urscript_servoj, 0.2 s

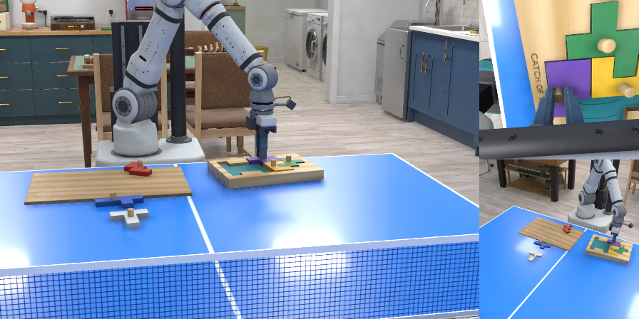R joints -51 21 115 0 44 -49, 353 359 66, -1 0 -100, 99 17 -1, 13. Torso joints 405. Camera 2318 -30 581, -95 16 -26, 16 99 0
servoj([-0.8849, 0.3742, 2.0037, 0.0055, 0.7692, -0.8631])
rq_move(224)
set_torso([0.405])

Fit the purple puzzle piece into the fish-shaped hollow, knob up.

servoj([-0.8846, 0.3765, 2.0037, 0.0062, 0.7678, -0.8640])
rq_move(194)
